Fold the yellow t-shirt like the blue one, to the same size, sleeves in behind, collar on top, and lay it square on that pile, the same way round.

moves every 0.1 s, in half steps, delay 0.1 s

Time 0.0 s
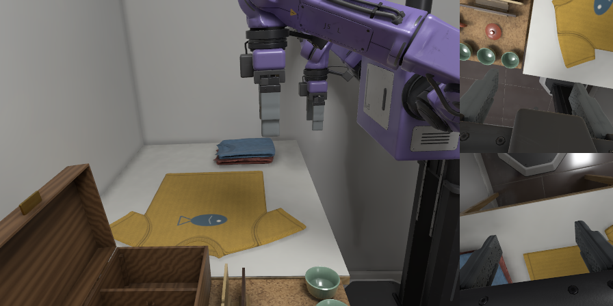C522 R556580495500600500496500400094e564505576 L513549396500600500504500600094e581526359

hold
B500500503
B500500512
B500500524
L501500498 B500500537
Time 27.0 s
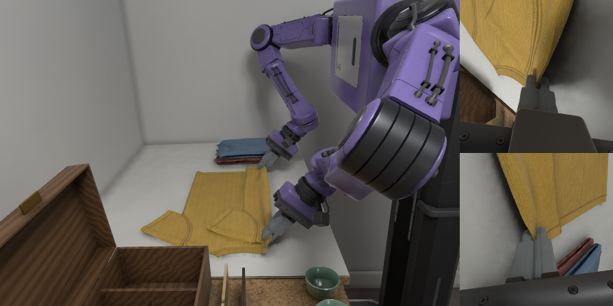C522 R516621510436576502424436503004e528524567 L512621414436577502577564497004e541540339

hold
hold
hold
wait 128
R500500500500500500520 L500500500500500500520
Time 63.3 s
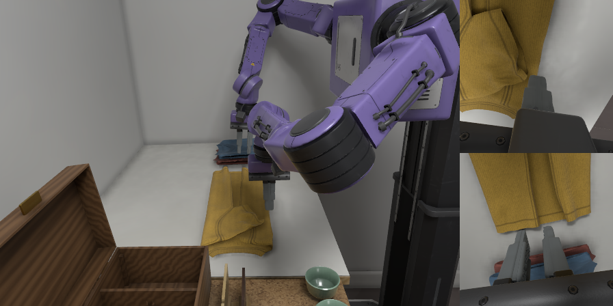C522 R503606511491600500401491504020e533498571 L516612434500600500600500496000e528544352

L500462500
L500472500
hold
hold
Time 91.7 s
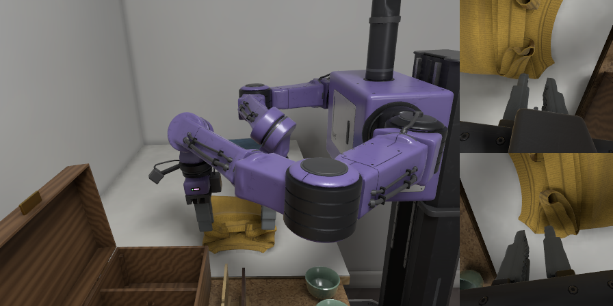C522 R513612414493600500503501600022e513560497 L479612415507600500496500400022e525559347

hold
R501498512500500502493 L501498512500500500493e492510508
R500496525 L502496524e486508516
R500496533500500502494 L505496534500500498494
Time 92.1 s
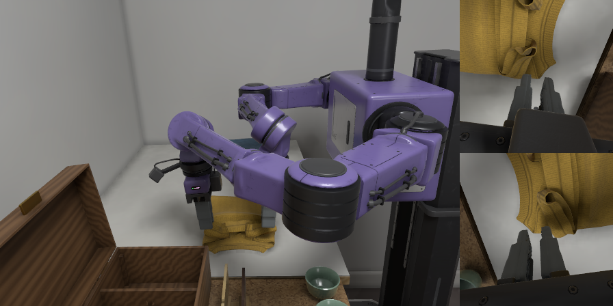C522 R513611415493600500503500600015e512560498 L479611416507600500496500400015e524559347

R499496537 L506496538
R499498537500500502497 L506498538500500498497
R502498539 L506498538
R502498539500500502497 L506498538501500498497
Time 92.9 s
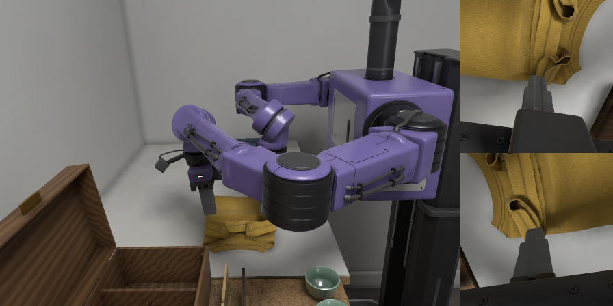C522 R513611426491600500503500600000e510559509 L481611428509600500497500400000e518560355

R502512547 L504512547
R503520545 L503520545
R504528538 L502528539
R502540524 L502540524
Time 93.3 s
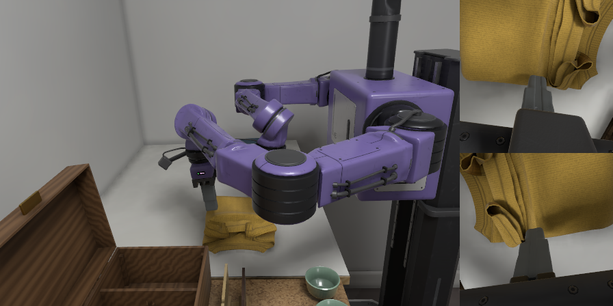C522 R513613434490600500503501600000e509560516 L481613435510600499496500400000e515561360

R501546510 L501546510
R500542498 L501542496
R500532485 L498532486
R501520471 L499520471
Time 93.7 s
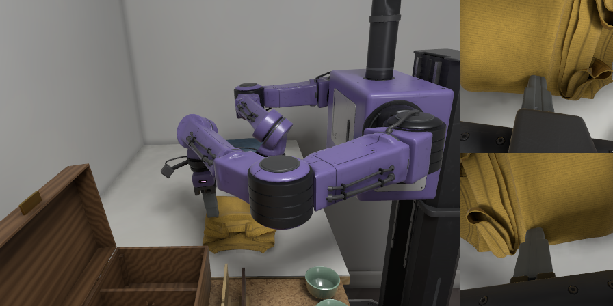C522 R514620435491600500503500600000e509564518 L481620436510600499496500400000e514564362

R499510457 L499512457
R496506445 L498506445
R497504441 L497504441
R498504443 L498502443
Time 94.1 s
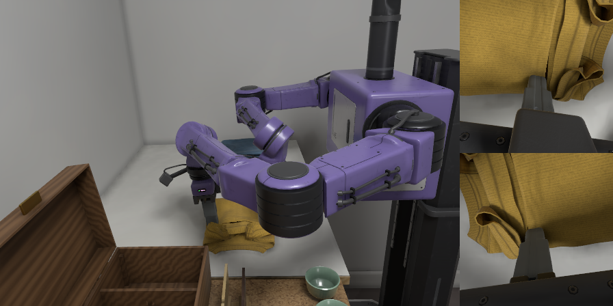C522 R513621429491600500503500600000e509565513 L481621430509600500496500400000e516565358

R499504447 L497502447
R497502449 L497502449
R497502449 L497502449
R497502449 L497502449
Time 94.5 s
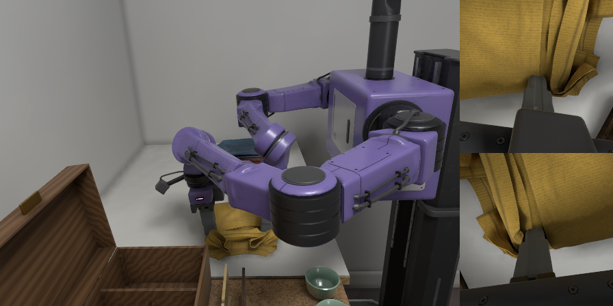C522 R513622420491600500503500600000e511565505 L480622421509600500496500400000e520564352

R497500449 L497502449
R499498455 L498500453
R500496461 L498496461
R499484471 L499484473e513498486
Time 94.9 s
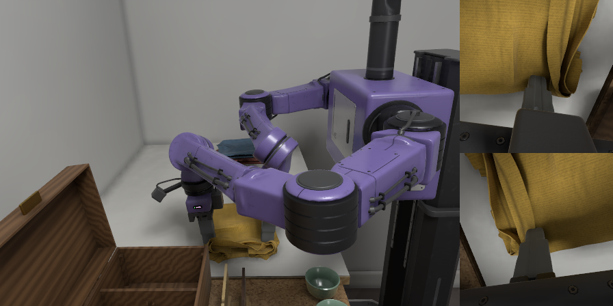C522 R513622412491600500503500600000e513565495 L480622413510600500496500400000e525563346

R500474484 L500472484
R500466494 L500464494
R500464500 L500464500
R501466510 L501468510
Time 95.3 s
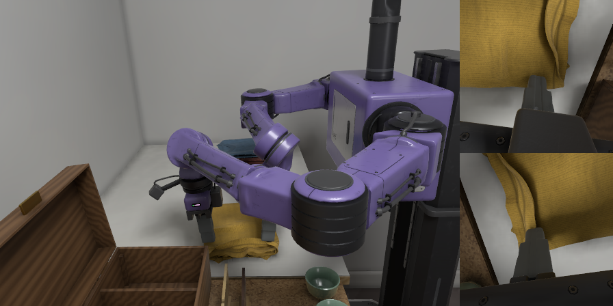C522 R513618410491600500503500600000e514564493 L480618411509600500496500400000e527563345

R501470518 L501472518
R501476529 L501476529
R502480532 L502480532
R501486527 L503486526
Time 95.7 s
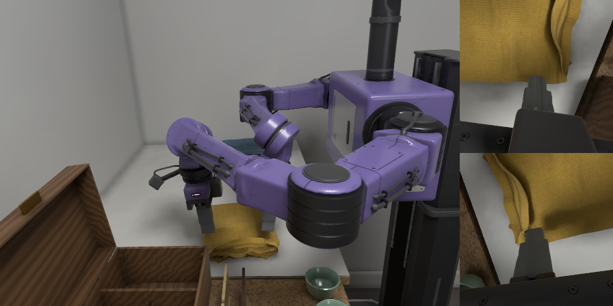C522 R513613412490600500503500600000e513561496 L480614413509600500496500400000e525561346

R500492516 L502492516
hold
hold
hold
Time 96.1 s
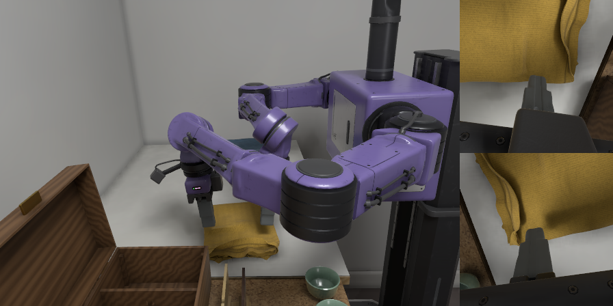C522 R513612415490600500503500600000e512560499 L480612416510600499496500400000e524560348

R501504510500498500500 L502504508500498500500
R501508520500496502500 L506508515500496498500
R501514529500494502500 L509514520500494498500
R500518533500494502500 L512516522501494496500
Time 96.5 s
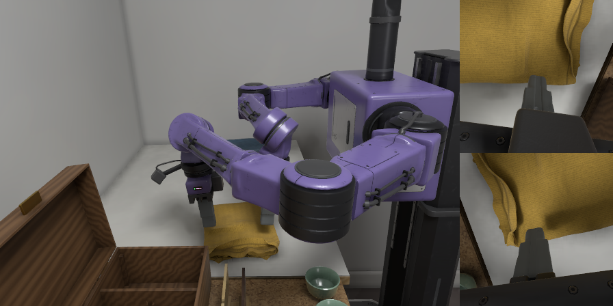C522 R513613417490599500502500600000e512560500 L481613417510600500498500400000e523560348

R500522531500494502500 L512520522501492496500
R499524529499492504500 L511524520501492496500
R499528521499492504500 L508528515499492496500
R500528516 L507530511500492498500
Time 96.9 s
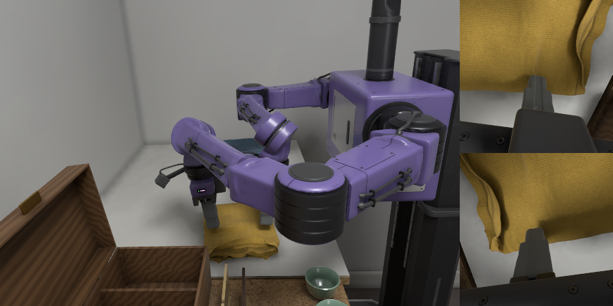C522 R513616421488599499498500600000e511562505 L482616421512599500502500400000e522562350

R500530508500496502500 L504530507
R499530504 L503530503
R500530502 L500530502
R500530500 L500528500
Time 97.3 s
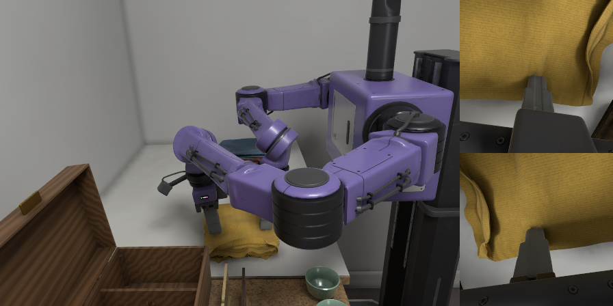C522 R513621423487599499496500600000e510565507 L483622422513599500505500400000e521565351

R500522500 L500522500
hold
hold
hold
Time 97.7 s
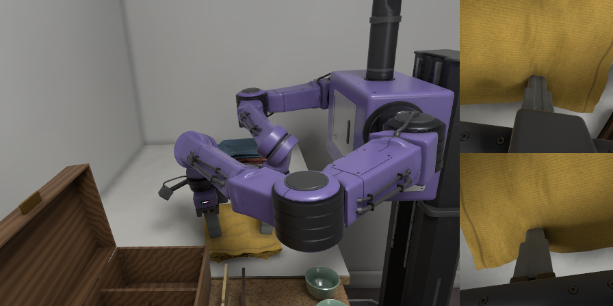C522 R513624423487599499496500600000e510566507 L483623422512599501505500400000e521566351

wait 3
R493504512500490500500 L494504501500492498500
R486504524500482500500 L489504505500484498500
R480504534500476500500 L483504506500476498500
R477504539500474500500 L480504509500474500500
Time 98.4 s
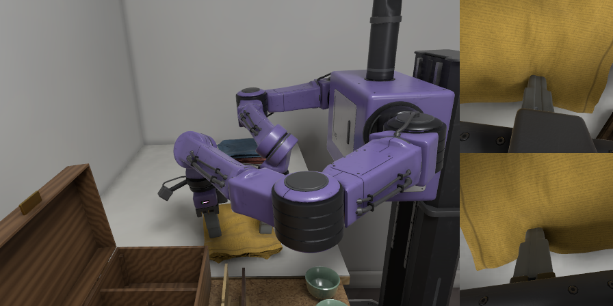C522 R512624425487599498490501600000e510565510 L482623422513599501509500400000e521566352

R474504542502472500500 L478504510500472500500
R472504542502470500500 L480504509500470500500
R472504542502468500500 L480504511500468500500
R470504545500468500500 L480504511500468500500
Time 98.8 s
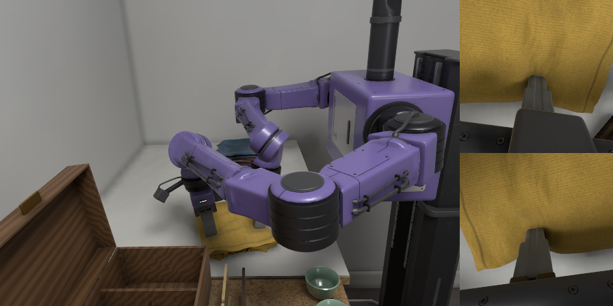C522 R508624431487599496475500597000e509564517 L479623424513599503525500403000e520567353

R468504545500466500500 L479504514500466500500e493516512
R467504548500466500500 L479504514500466500500e493516512
R465504548502464500500 L479504514500464500500e493516512
R463504549502464500500 L481504513500464500500e493512512
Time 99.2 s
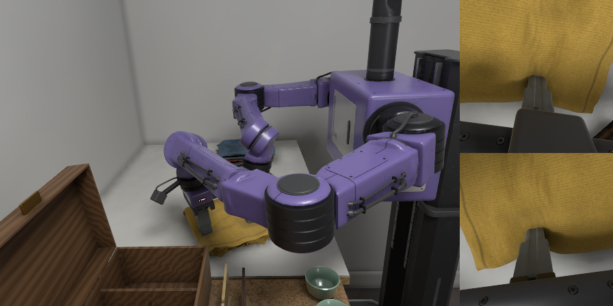C522 R504624437488599494460501592000e509564524 L477623425512599505539500408000e519568354

R462504551500462500500 L481504515500462500500e495516512
R460504552500462500500 L481504515500462500500e495514512
R458504552500462500500 L482504517500460500500
R457504550500460500500 L482504519500460500500
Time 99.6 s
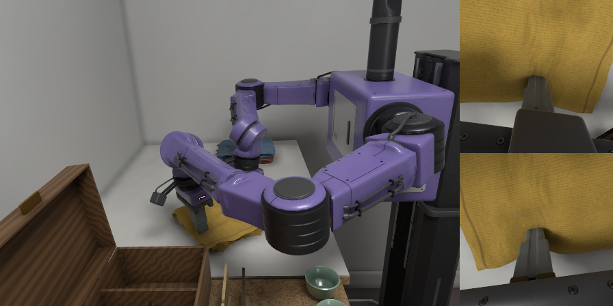C522 R498624444489599492443500582000e510563532 L474623427511599507557500418000e518570356

R455504551500460500500 L484504519500460500500
R455504551500460500500 L485504520500460500500
R455504549502460500500 L485504520500460500500
R455504549502460500500 L485504522500460500500
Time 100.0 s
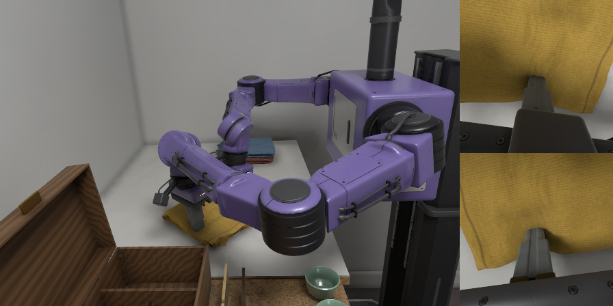C522 R492624452491599490427501568000e512561540 L472623430509599510573500432000e517572358

R452506547502462500500 L487504522500460500500
R452506545500462500500 L487504522500462500500
R453504543500462500500 L488504524500462500500
R455504541500464500500 L489504523500464500500
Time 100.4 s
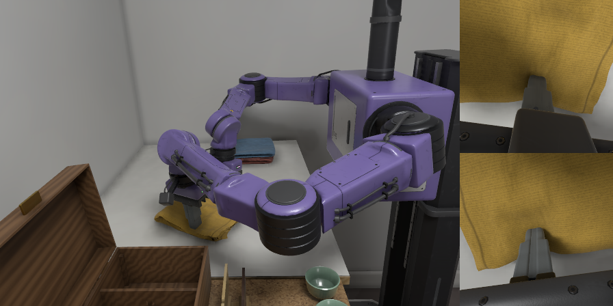C522 R485624459494599489414500551000e513560545 L470623433507599511586500449000e516574360

R457506540500464500500 L489504523500464500500
R458506538500466500500 L489504523500466500500
R458504536500466500500 L489504523500468500500
R457504534500468500500 L491504523500468500500
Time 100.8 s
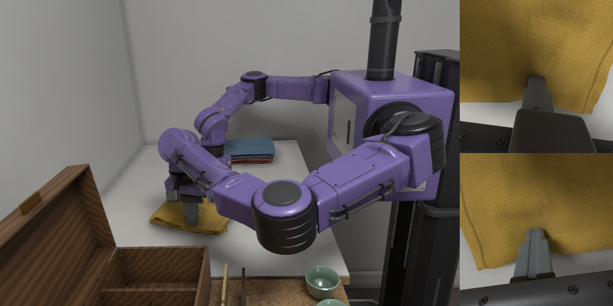C522 R478624464496599487406500533000e515559548 L468623437504599512594500467000e515575363

R458506531500468500500e501506504 L491504523500468500500
R460506531500470500500 L491504523500470500500
R462506530500470500500 L492504525500470500500
R464506528500474500500 L493504522502472500500
